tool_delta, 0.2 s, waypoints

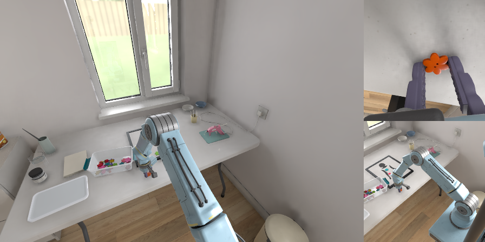R -204 751 572, -1 100 0, 56 0 83, 27. Base. Camera 1504, 0 55 84, 100 0 0

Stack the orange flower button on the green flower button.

R500500494500500500490
